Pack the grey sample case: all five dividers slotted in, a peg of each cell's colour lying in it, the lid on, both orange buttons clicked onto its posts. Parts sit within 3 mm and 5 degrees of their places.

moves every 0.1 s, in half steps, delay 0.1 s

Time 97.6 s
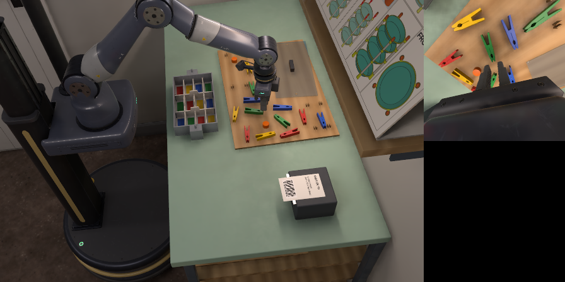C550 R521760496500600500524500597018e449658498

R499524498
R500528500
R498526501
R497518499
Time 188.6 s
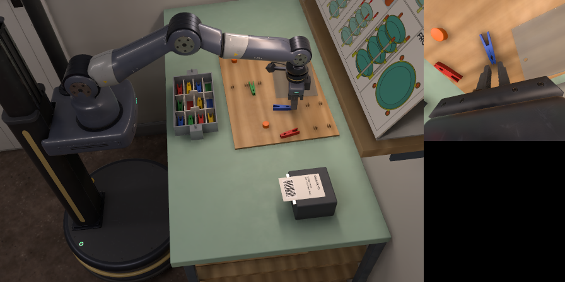C550 R546765499500600500512500599017e465684499

R497508499
R497502499
hold
R498496501500502500497
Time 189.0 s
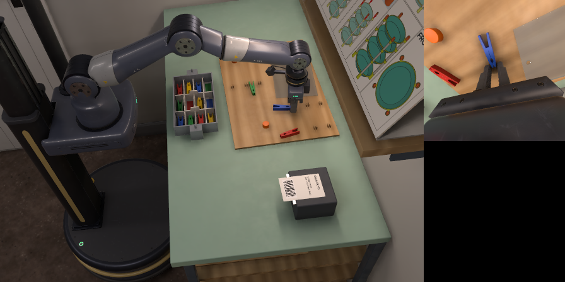C550 R546768499500600500512500599017e465684499

hold
R499498498500500500497
hold
R497500499499500498497
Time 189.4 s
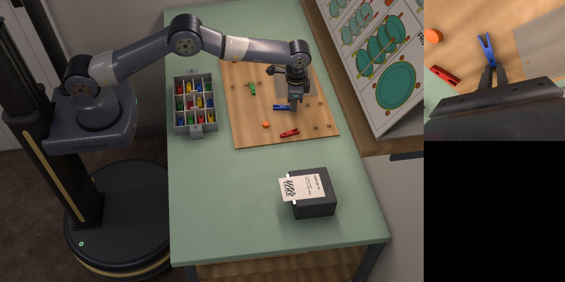C550 R546768499500600500512500599012e465685499

hold
R498498501500500500497
hold
hold
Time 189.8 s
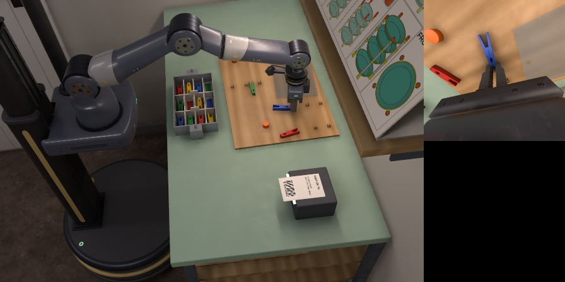C550 R546768499500600500512500599009e465684499

hold
R497484499
R496466500500502500500
R477450502500512496500
R455442504499524492500
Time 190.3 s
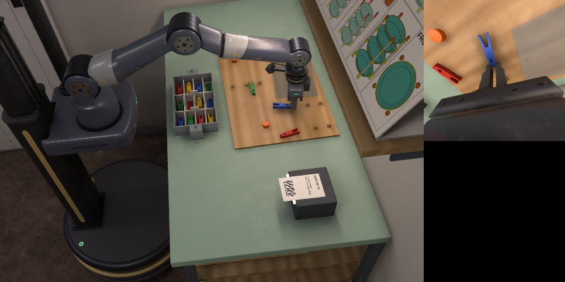C550 R546764499500600500513500599009e464682499

R436450504498536488500
R425468504496544489500
R419480506496546489500
R419486506494546489500
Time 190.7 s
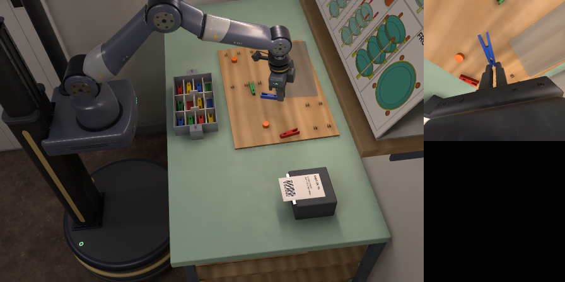C550 R533755500508600497538500593009e452661500

R416488503491548488500
R419490504492546490500
R417490505490546491500
R414490504488548491500
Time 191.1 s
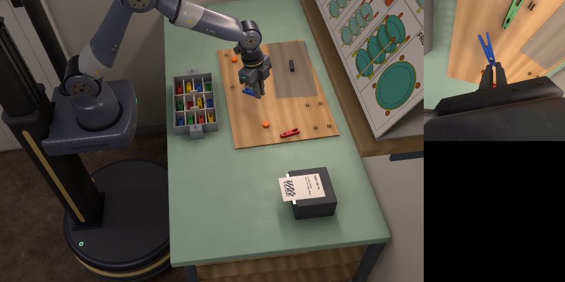C550 R516752501514598487567500574009e437647503

R413490502489548493500
R416492503489546493500
R414492504487548494500
R413492502488548496500
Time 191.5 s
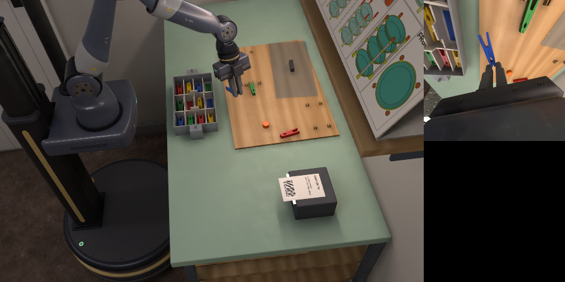C550 R498750502514596474589500546009e426639507

R417494501487546499500
R420496504487542499500
R442500504491532499500
R462502501494520500500
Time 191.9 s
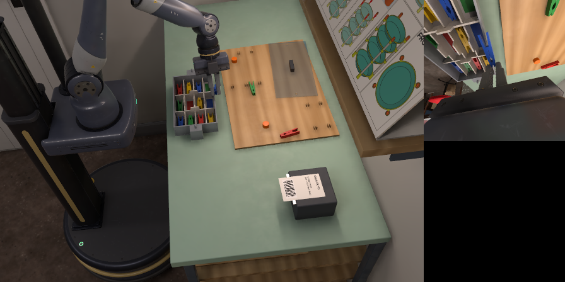C550 R480749503506592461599500514009e418636510

R482502498496510501500
hold
hold
hold
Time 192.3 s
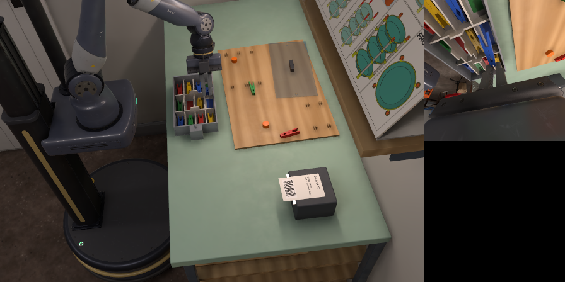C550 R475749503502591458600500505009e417635511

R497500499
hold
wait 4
R500508500
R500518500501502502500
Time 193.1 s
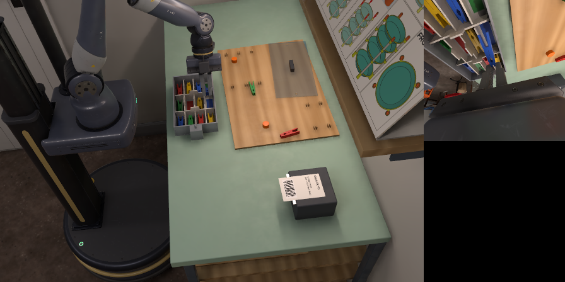C550 R475749503502591458600500505009e417635511

R502530499
R502536499
R500538500
R498532501
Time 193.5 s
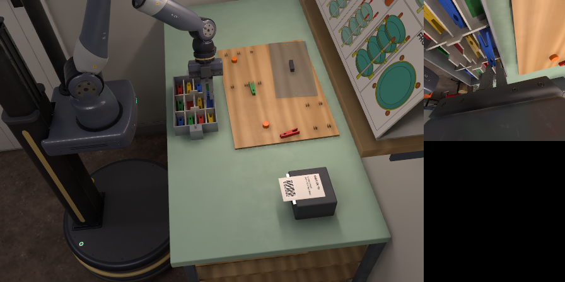C550 R475756503500591458600501504009e422638512

R497522499
R499516498500500500503
hold
hold
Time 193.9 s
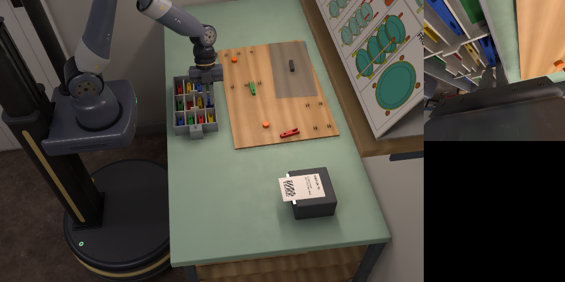C550 R475761504500591458600501504012e426640513

hold
hold
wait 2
R497486499
R499470498
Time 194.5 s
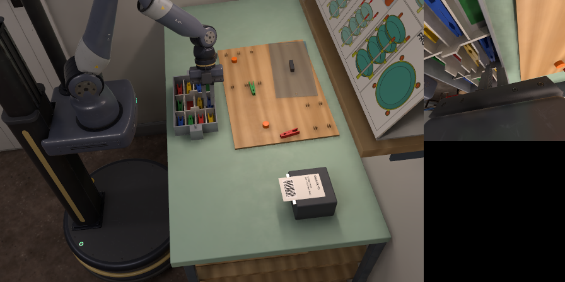C550 R475761504500591458600501504012e426640513

R506446493502504499500
R517430487504512500505
R530436478508522499500
R542454470510530498500
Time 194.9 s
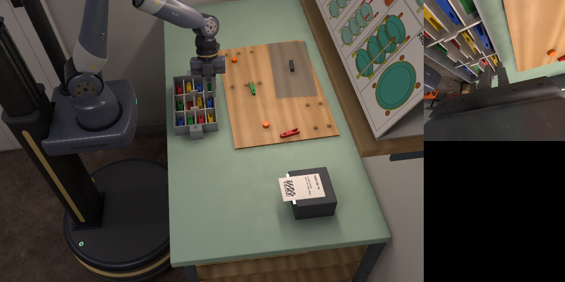C550 R478749502498592460600501498017e420637510

R548470468510532498500
R548482468510532498500
R550490467511534496500
R550494467511534496500
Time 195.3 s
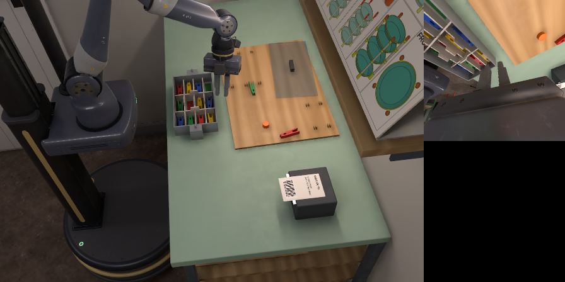C550 R488743495490595469596501473017e424638505

R549496465511534496500
R550498467509532495500
R550500467508532493500
R551500466510534492500
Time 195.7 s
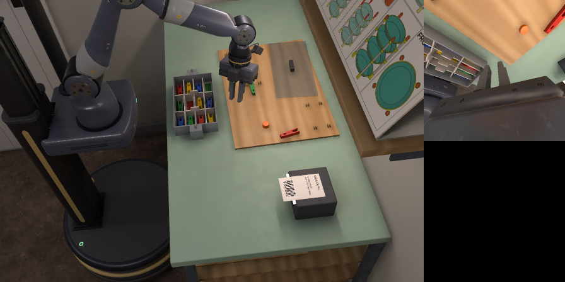C550 R498743489487597478588501453017e432643500

R550500467510534492500
R550500467508532493500
R550500469507532491500
R552500468507532491500
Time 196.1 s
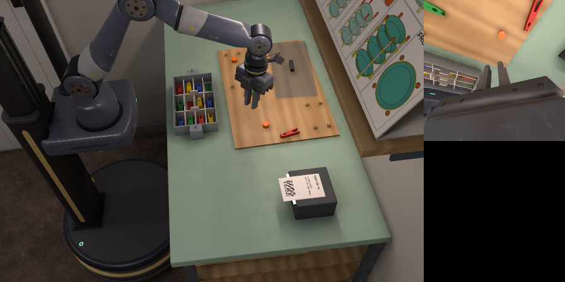C550 R511743481488599489571501429017e440649495

R551504466507532491500
R551512466507534489500
R551522466507534489500
R551532466505532490500
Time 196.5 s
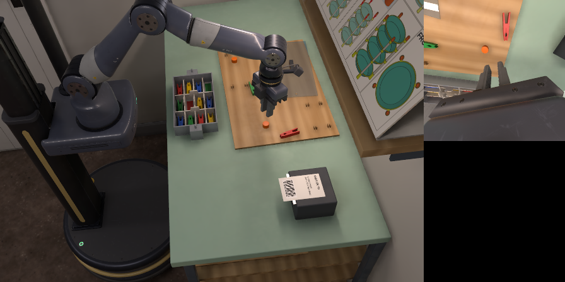C550 R523745473494600497550500414017e447656489

R543550471503526490500
R531562480501520491500
R519556487502512495500
R506534493501504497500
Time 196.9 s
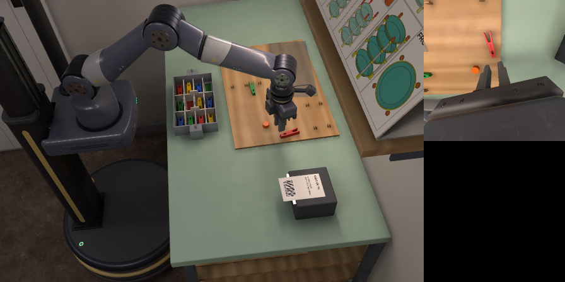C550 R531757468499600500534500406017e454666484

R499516498
hold
hold
hold
R497506503
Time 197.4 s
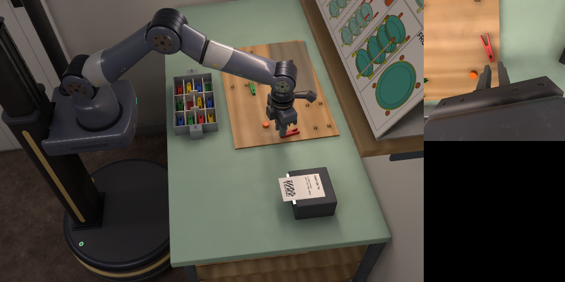C550 R532760467500600500533500406017e455669483

R497514503
R496524501
R498530501
R498526501499502498500
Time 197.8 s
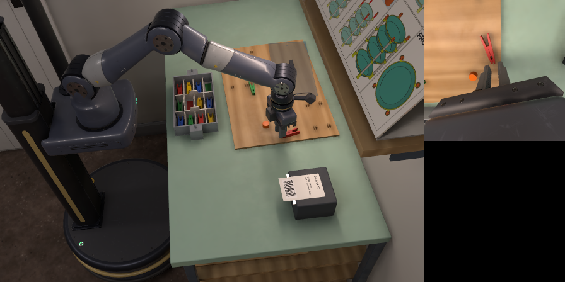C550 R532763468500600500533500406017e456670484

R498516501
hold
R497502499
R497500499500500500497
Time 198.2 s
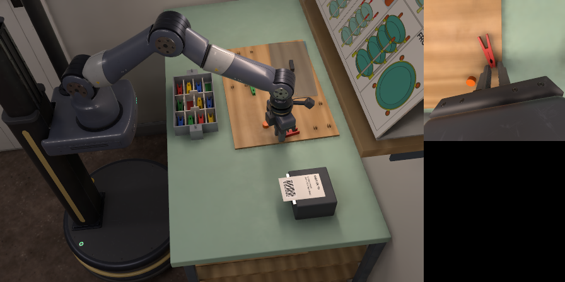C550 R532768468501600500532500405017e457671483

hold
R498498501500500500497
hold
R498498501500500500497
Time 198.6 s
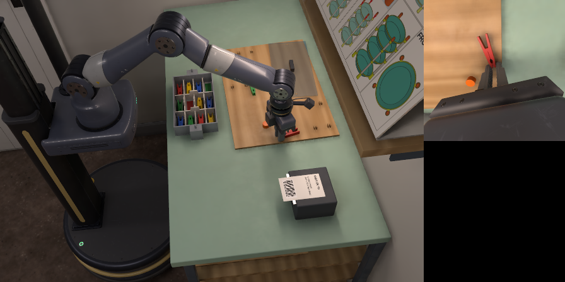C550 R531768468500600500532500405012e457671483

hold
hold
hold
R499484498
R496468501500498500500
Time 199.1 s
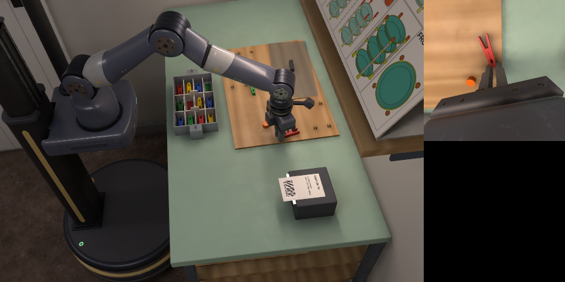C550 R531768468500600500532500405010e457671483

R480452509499490503500
R461442516498482505500
R445450524496474508500
R434468530495470510500
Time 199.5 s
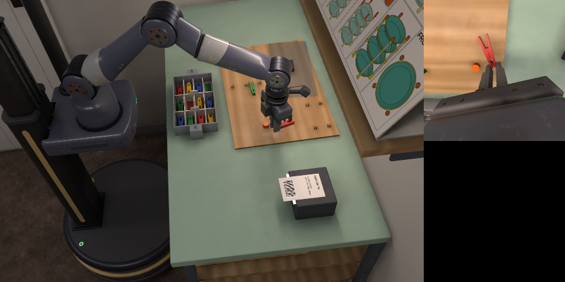C550 R526757471498600498541499409010e453664485

R429482533493466511500
R427486533493466509500
R426488531493466509500
R430490530493466509500
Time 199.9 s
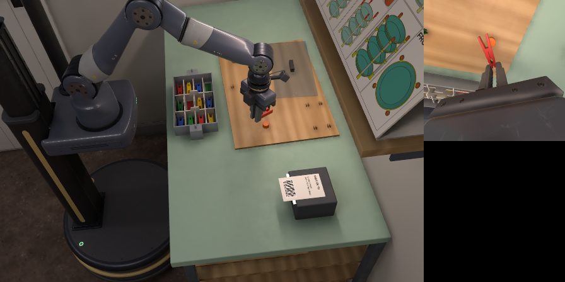C550 R511753478492599492563499422010e444653491

R429492533491466510500
R430492530490466508500
R430492530490466508500
R430492530490466508500
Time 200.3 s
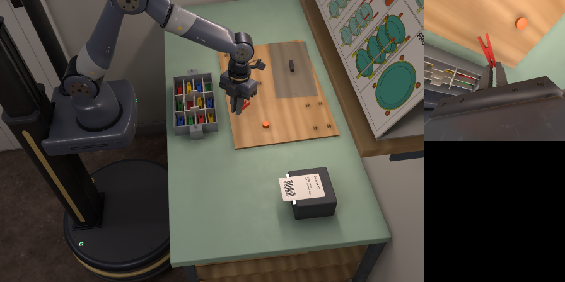C550 R496752484489598483581499442010e435645497

R431492532489466506500
R433492531489468506500
R430494530489466506500
R432494529489466504500
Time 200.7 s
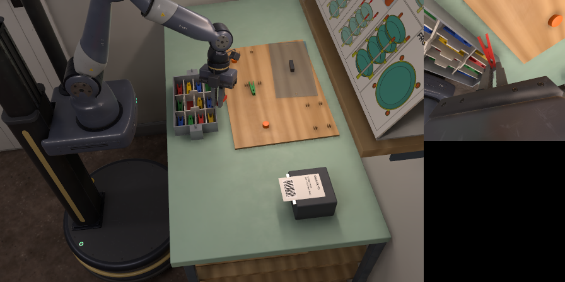C550 R481750492490596472593499464010e425638502

R431492532488466502500
R433492531490466502500
R436496530490468502500
R440498528490470502500
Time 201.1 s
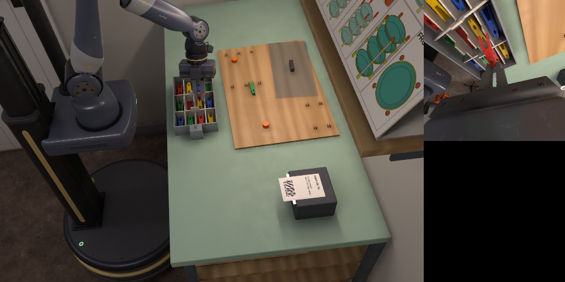C550 R466749498498593462600498490010e413633507

R454500521492478501500
R471502513496486500500
R485504506498492501500
hold
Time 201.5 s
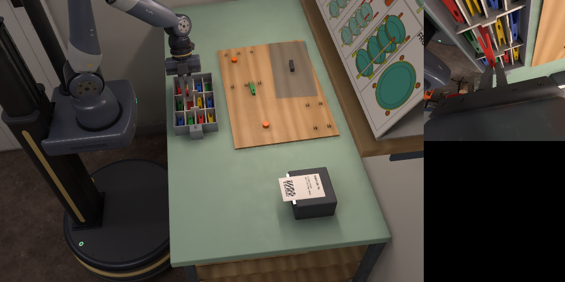C550 R458749503504590457600498506010e405631509

R499500498
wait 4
R500500500
hold
hold
hold
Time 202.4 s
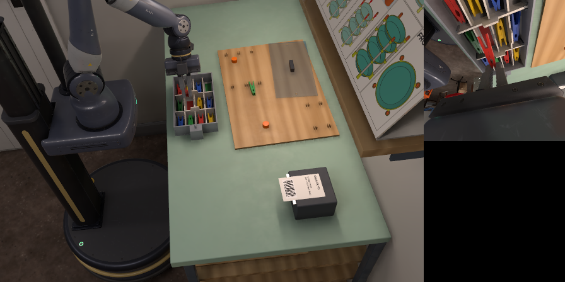C550 R458749503504590457600499506010e405631509

hold
hold
R499500498
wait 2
R500508500
R502516499499500503500
R502530499
R499538498
R499536498498500501500
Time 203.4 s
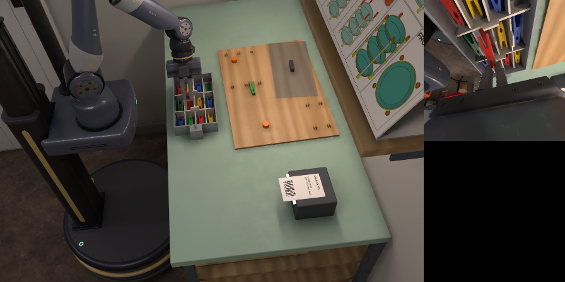C550 R458753503503590457600500506010e409632510

R499532498
R500524500
R499516498502500499503
hold
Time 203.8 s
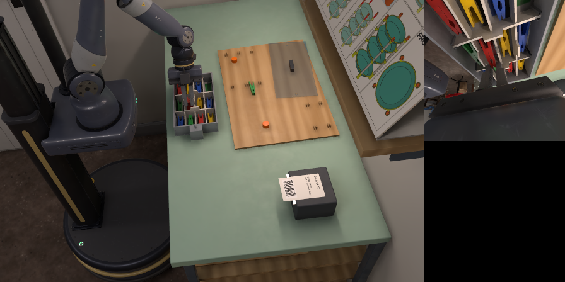C550 R458760503502590456600500506010e416635513

R499502498500500500500
hold
R498498501
hold
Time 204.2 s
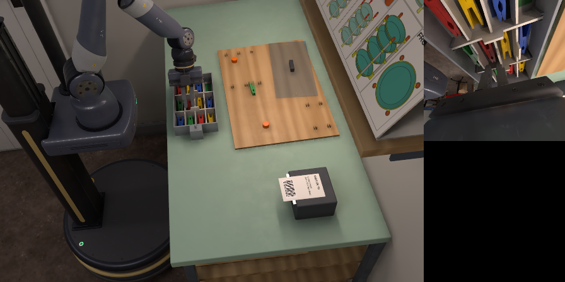C550 R458761503503590456600500506013e417635513

hold
hold
hold
R504486499
R513470501504500500500
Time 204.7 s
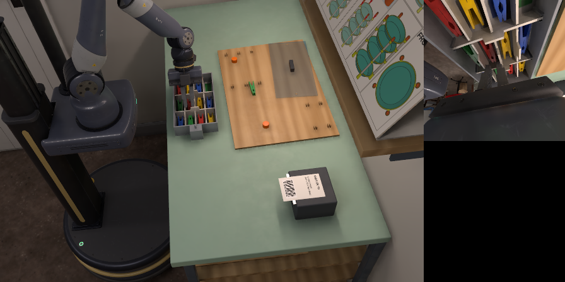C550 R458761503502590456600500506013e417635513

R540460509511498500500
R569458515515498501504
R591470522520498501500
R601486525524498502500
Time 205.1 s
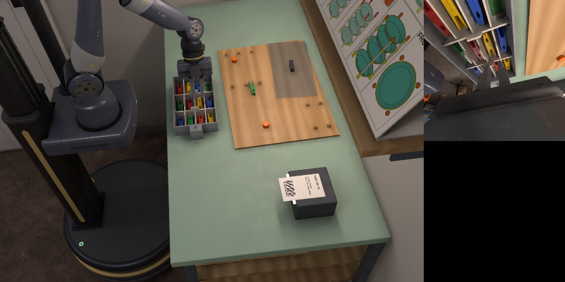C550 R469753506502593464600500507017e414634510

R607494525526496501500
R608498526526496501500
R606504527524498502500
R605508525524498502500
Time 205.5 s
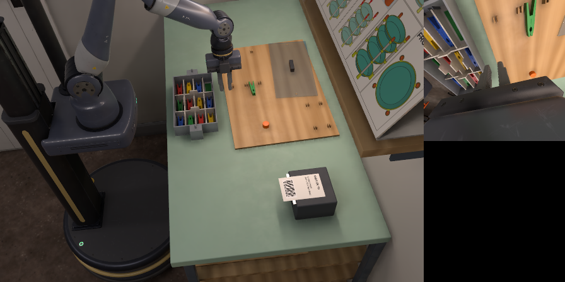C550 R493752512501598483600501509017e426639509

R598520524523496500500
R585530522522498501500
R554534512513500500500
R525530506506500500500
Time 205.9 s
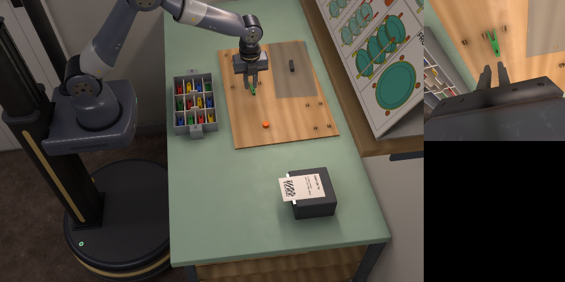C550 R513757517499600499599501510017e441651508

R505516502
R500506500501500497500
hold
R497498499
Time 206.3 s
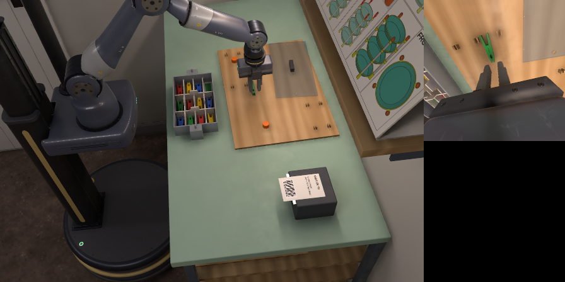C550 R515761517500600500599500511017e445654508

hold
hold
hold
R496496500
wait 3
R497506497
